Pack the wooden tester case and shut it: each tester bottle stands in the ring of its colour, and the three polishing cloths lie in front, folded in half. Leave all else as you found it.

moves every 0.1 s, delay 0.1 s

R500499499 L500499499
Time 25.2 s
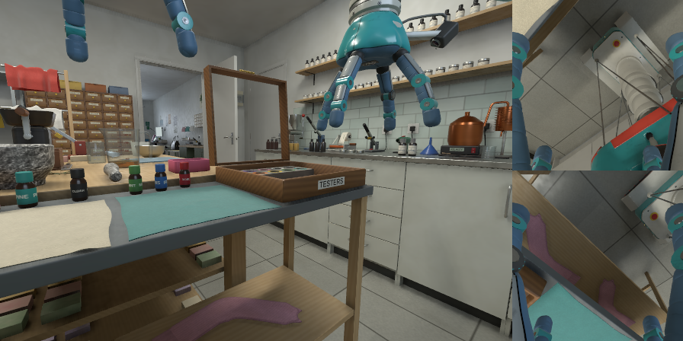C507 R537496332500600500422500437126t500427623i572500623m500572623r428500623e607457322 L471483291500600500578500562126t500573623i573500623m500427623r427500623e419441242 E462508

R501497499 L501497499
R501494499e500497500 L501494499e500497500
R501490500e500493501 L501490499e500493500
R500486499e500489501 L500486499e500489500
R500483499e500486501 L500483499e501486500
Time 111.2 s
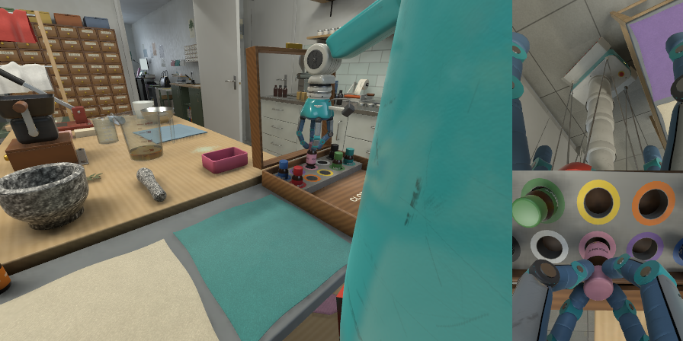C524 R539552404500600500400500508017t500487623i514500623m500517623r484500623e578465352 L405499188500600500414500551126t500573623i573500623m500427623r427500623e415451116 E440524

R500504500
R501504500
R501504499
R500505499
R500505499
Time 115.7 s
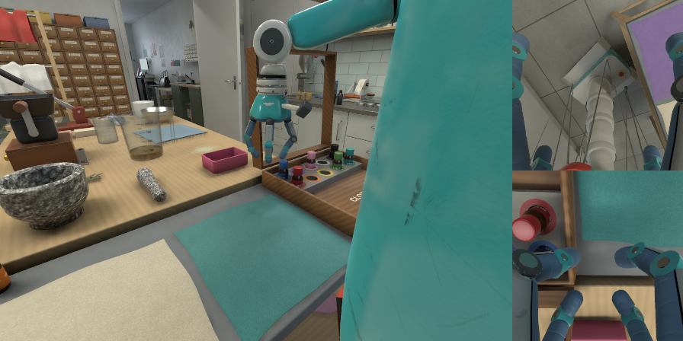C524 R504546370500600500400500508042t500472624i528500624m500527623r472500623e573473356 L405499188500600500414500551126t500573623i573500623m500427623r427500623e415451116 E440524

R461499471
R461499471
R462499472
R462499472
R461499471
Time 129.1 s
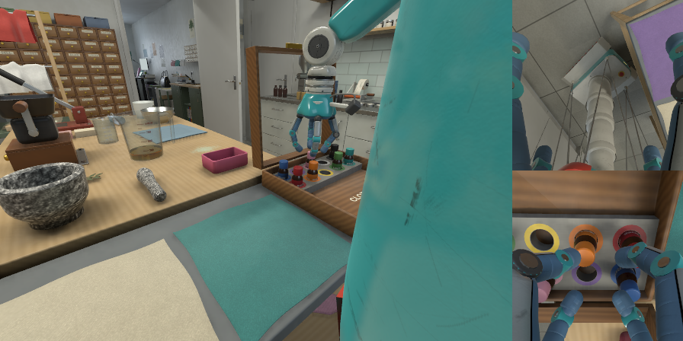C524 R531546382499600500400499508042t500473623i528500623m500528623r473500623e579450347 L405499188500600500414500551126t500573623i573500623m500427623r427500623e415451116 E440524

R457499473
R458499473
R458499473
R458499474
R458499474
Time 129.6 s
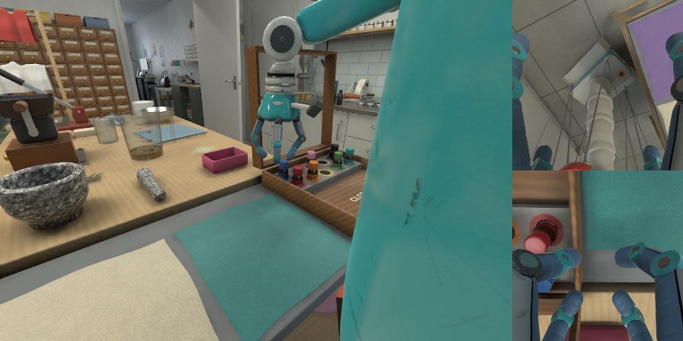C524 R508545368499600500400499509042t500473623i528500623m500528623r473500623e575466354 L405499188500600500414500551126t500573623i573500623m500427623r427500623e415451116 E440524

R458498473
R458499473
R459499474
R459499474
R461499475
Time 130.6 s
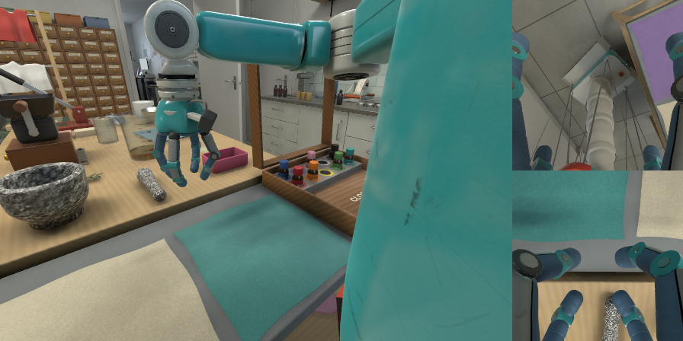C524 R468545343500600500400500509042t500473623i528500623m500528623r473500623e539495360 L405499188500600500414500551126t500573623i573500623m500427623r427500623e415451116 E440524

hold
hold
B500500504
B500500517
R500499499 B500500536
R500498498500499500500 B500501551
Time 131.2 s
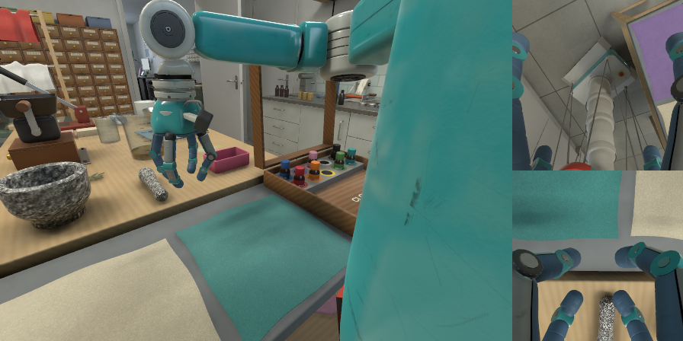C524 R468545342500600500400500509042t500473623i528500623m500528623r473500623e539496359 L405499188500600500414500551126t500573623i573500623m500427623r427500623e415451116 E440524

L500499498 B500502559
R498499500 B500504562
R499499500 B500505557
B500507545
B500509528
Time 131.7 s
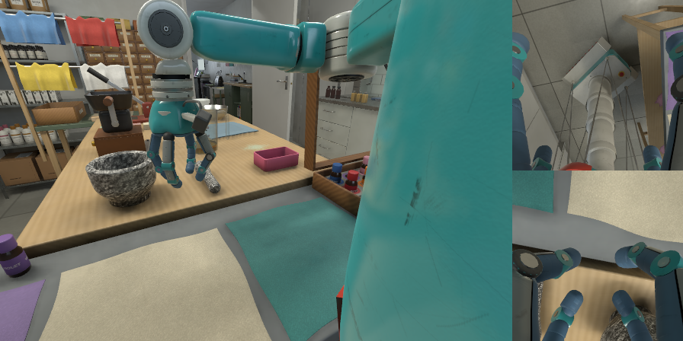C524 R467545342500600500400500508042t500473623i528500623m500528623r473500623e538496360 L405499188500600500414500551126t500573623i573500623m500427623r427500623e415451116 E440524

R501499500
R502499501 L501499501
R503498500
hold
hold
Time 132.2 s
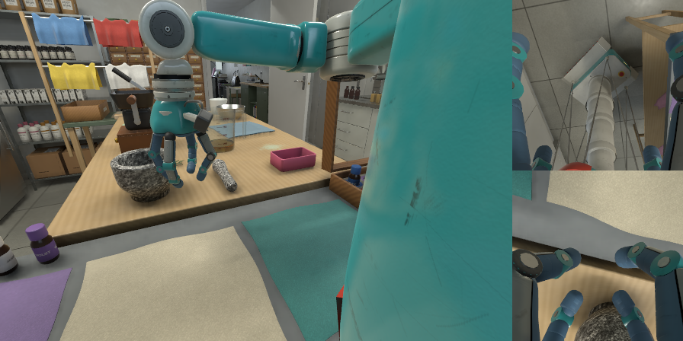C524 R468545342500600500400500508042t500473623i528500623m500528623r473500623e538496360 L405499188500600500414500551126t500573623i573500623m500427623r427500623e415451116 E440524

hold
hold
R494499497500501500500 B500500500
R486499493500502500500
R475499488500504500500
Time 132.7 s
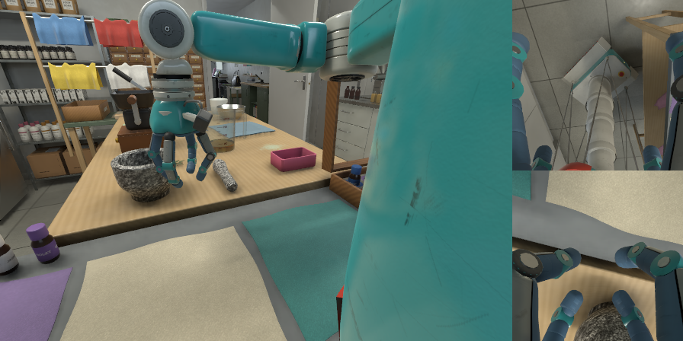C524 R466545341500600500400500509042t500473623i528500623m500528623r473500623e535497359 L405499188500600500414500551126t500573623i573500623m500427623r427500623e415451116 E440524

R466500485500505500500
R460500482500506500500
R457499481500507500500
R456500480500507500500
R456501481500506500500
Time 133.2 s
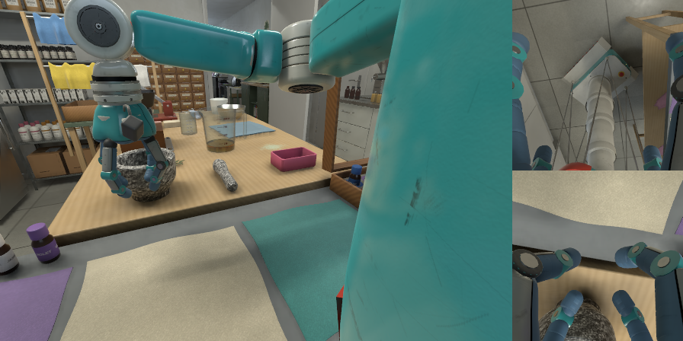C524 R448546334500600500402500518042t500473623i528500623m500528623r473500623e517500354 L405499188500600500414500551126t500573623i573500623m500427623r427500623e415451116 E440524

R455503483500506501500
R455505486500507501500
R458506487500506500500
R461505489501505500500
R471504492501504501500
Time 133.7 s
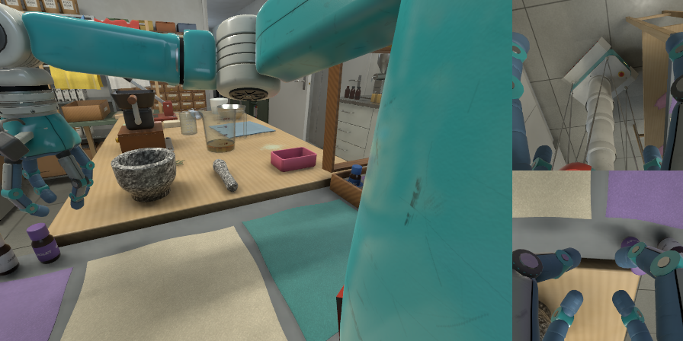C524 R424548325501600500405501530042t500473623i528500623m500528623r473500623e494501341 L405499188500600500414500551126t500573623i573500623m500427623r427500623e415451116 E440524

R481502495500503501500
R492500498
hold
hold
hold
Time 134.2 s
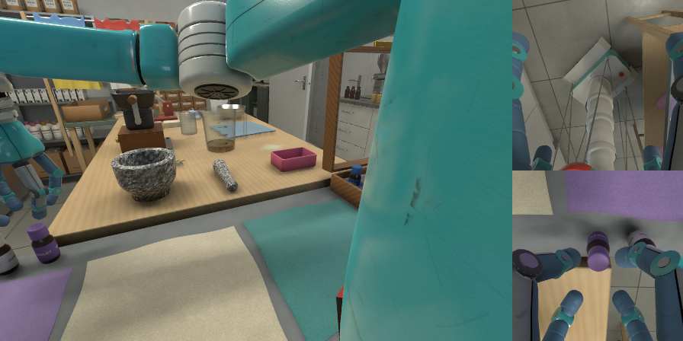C524 R414550322500600500406500534042t500473623i528500623m500528623r473500623e486500333 L405499188500600500414500551126t500573623i573500623m500427623r427500623e415451116 E440524

hold
hold
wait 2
R501502500
R500505501
R499510501
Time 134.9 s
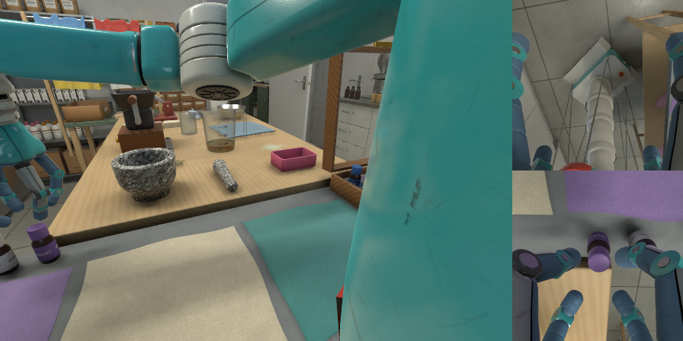C524 R414551323500600500406500534042t500473623i528500623m500528623r473500623e486500333 L405499188500600500414500551126t500573623i573500623m500427623r427500623e415451116 E440524

R499514501
R500516500
R501515500
R501512500
R501507499
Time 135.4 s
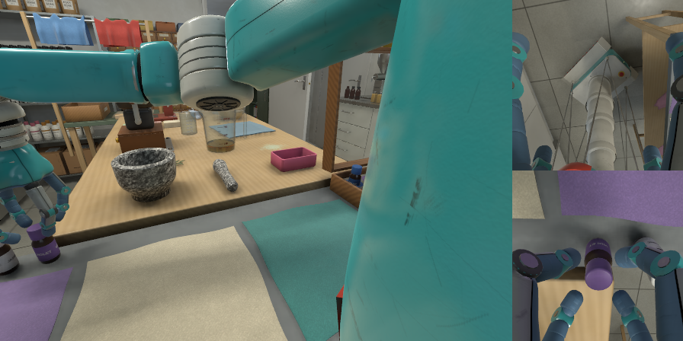C524 R414559323500600500406500534042t500473623i528500623m500528623r473500623e486504331 L405499188500600500414500551126t500573623i573500623m500427623r427500623e415451116 E440524

hold
R501500500
Rt500505500i495500500m500496500r504500500
Rm500495500r505500500
Rt500505500i494500500m500495500
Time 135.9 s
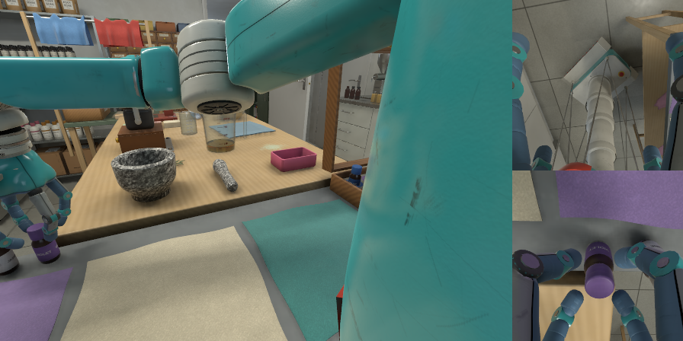C524 R414561323500600500406500534038t500475623i526500623m500526623r474500623e486505331 L405499188500600500414500551126t500573623i573500623m500427623r427500623e415451116 E440524

Rt500505500i494500500m500495500r505500500
Rt500505500i494500500m500495500r505500500
Rt500505500i494500500m500495500r505500500
Rt500505500i494500500m500495500r505500500
Rt500505500i494500500m500495500r505500500
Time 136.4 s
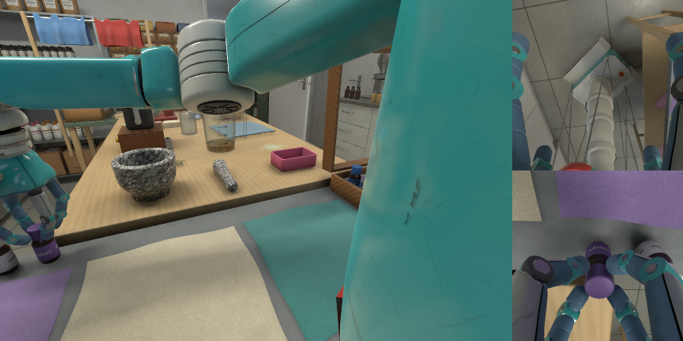C524 R414561323500600500406500534023t500483623i518500624m500519623r481500623e486505331 L405499188500600500414500551126t500573623i573500623m500427623r427500623e415451116 E440524

Rt500505500i494500500m500495500r505500500
Rt500502499i497500498m500498499r502500499
Rt500506496i490500494m500490495r509500495
Rt500511493i483500489m500483490r517500490
Rt500514492i479500488m500480488r520500489
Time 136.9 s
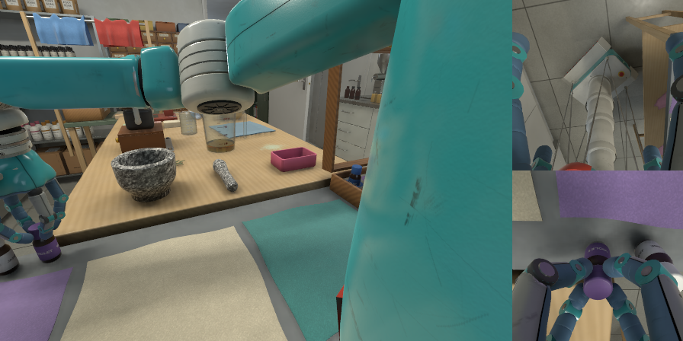C524 R414561323500600500406500534018t500486623i515500623m500516623r484500623e486504331 L405499188500600500414500551126t500573623i573500623m500427623r427500623e415451116 E440524

Ri480500489
Rm500481490
R500498499
hold
R501497499
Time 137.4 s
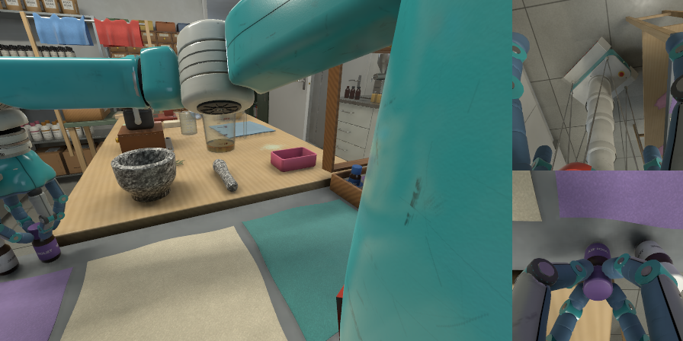C524 R414561323500600500406500534017t500486623i514500623m500516623r484500623e486504331 L405499188500600500414500551126t500573623i573500623m500427623r427500623e415451116 E440524

R501491500
R501483500
R500470500
R503461500
R513459500e508483516
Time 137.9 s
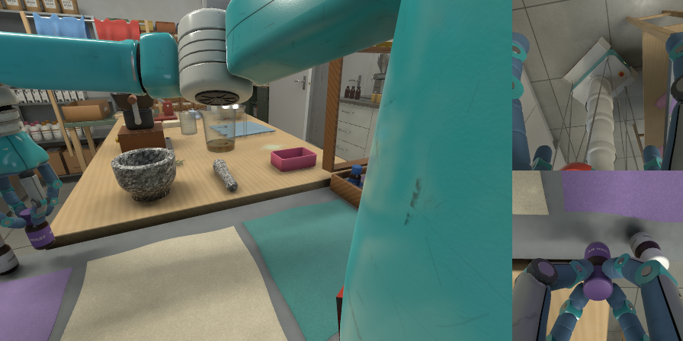C524 R414551323500600500406500534017t500486623i514500623m500516623r484500623e486502332 L405499188500600500414500551126t500573623i573500623m500427623r427500623e415451116 E440524

R525464500
R538477500
R547490500
R550496500
R551496501e541495526
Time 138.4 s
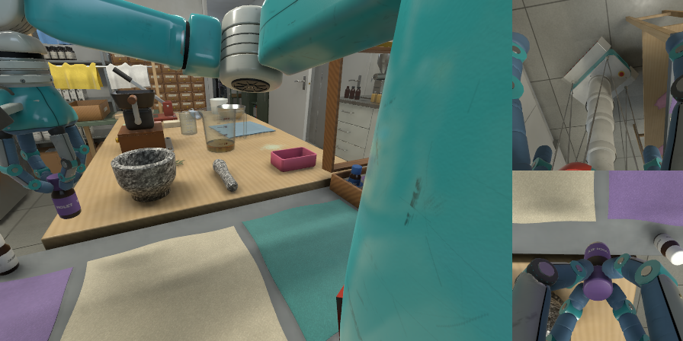C524 R432539323500600500406500534017t500486623i514500623m500516623r484500623e498498344 L405499188500600500414500551126t500573623i573500623m500427623r427500623e415451116 E440524

R551496504e542489525
R550497508e544493521
R548499512e546496517
R546498517
R546499518
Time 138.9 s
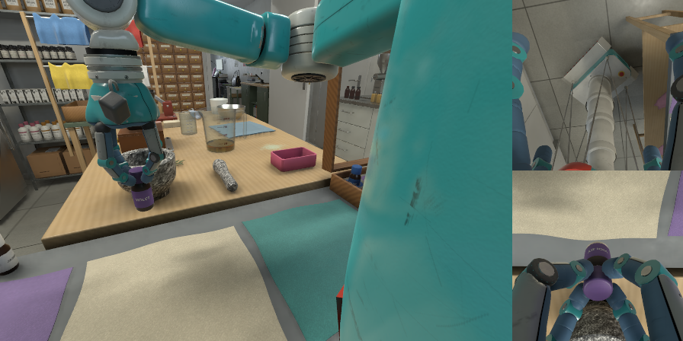C524 R458538328499600500406499534017t500486623i514500623m500516623r484500623e521496357 L405499188500600500414500551126t500573623i573500623m500427623r427500623e415451116 E440524

R546499518
R546498518
R546498519
R547499519
R547499518
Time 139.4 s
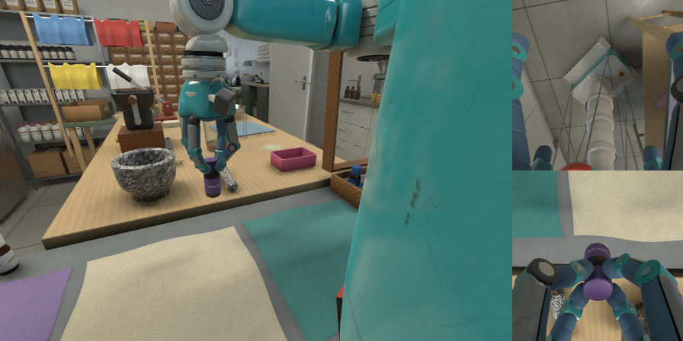C524 R483538339499600500406499534017t500486623i514500623m500516623r484500623e550488361 L405499188500600500414500551126t500573623i573500623m500427623r427500623e415451116 E440524

R546499518500500499500
R545499518
R545499519
R546498519
R547498519
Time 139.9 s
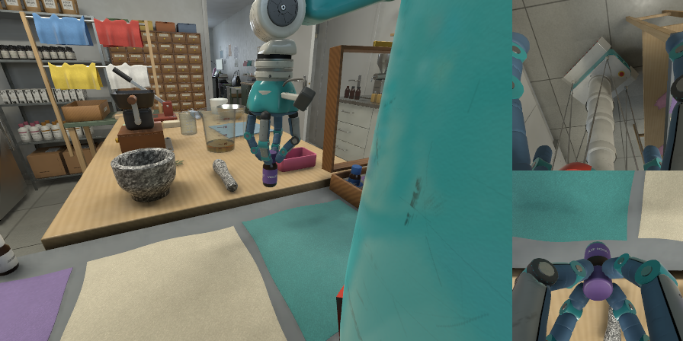C524 R508539349500600500406500534017t500486623i514500623m500516623r484500623e575464353 L405499188500600500414500551126t500573623i573500623m500427623r427500623e415451116 E440524

R546498519500501500500
R545499520e504459472
R546499520e506471475
R546498520
R546498520
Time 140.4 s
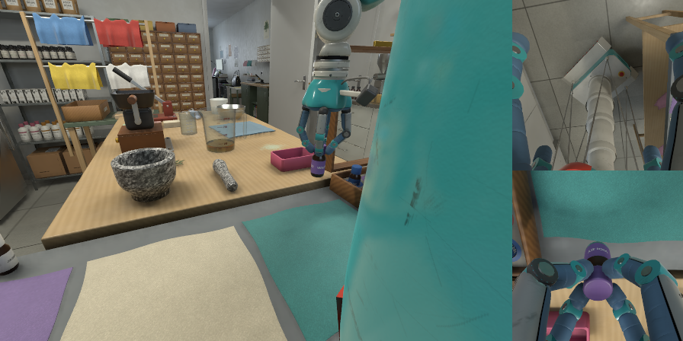C524 R536538361500600500406500535017t500486623i514500623m500516623r484500623e580434335 L405499188500600500414500551126t500573623i573500623m500427623r427500623e415451116 E440524

R545499521
R544499523
R543499526501500499500
R542499528
R541500528
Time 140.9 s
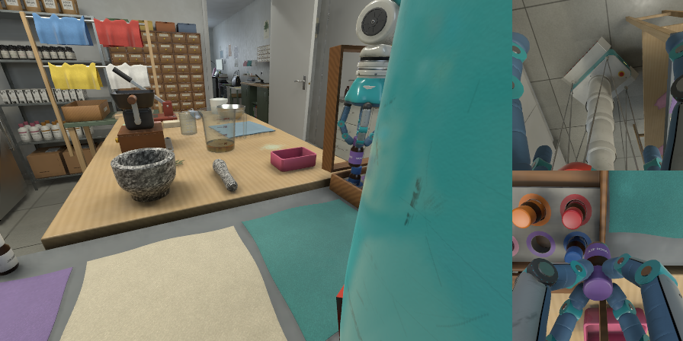C524 R559538374500600500406500535017t500486623i514500623m500516623r484500623e584432331 L405499188500600500414500551126t500573623i573500623m500427623r427500623e415451116 E440524

R539503527
R531514521
R520525513
R509525506
R503518502
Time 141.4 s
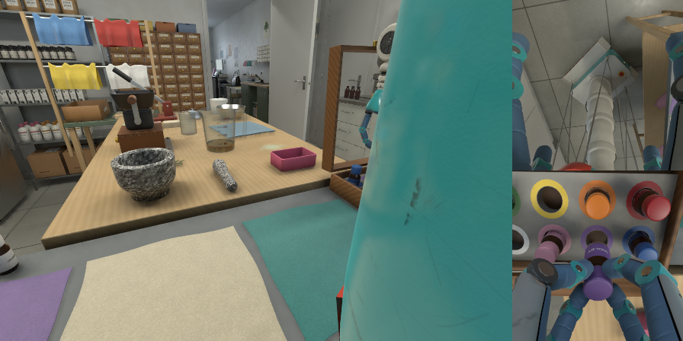C524 R573546384500600500406500535017t500486623i514500623m500516623r484500623e586439335 L405499188500600500414500551126t500573623i573500623m500427623r427500623e415451116 E440524

R501509500
hold
hold
hold
hold
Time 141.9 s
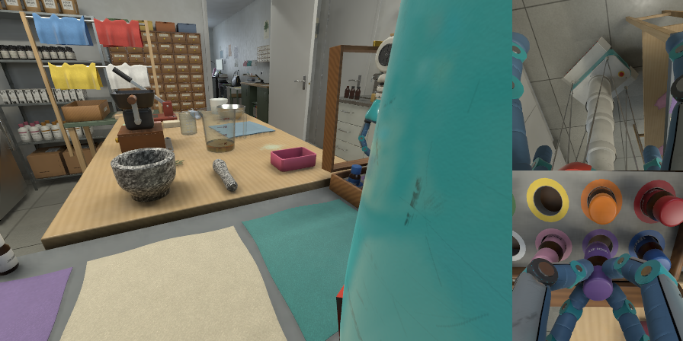C524 R573550384500600500406500535017t500486623i514500623m500516623r484500623e586442338 L405499188500600500414500551126t500573623i573500623m500427623r427500623e415451116 E440524

hold
R499499499
Ri481500490
hold
hold
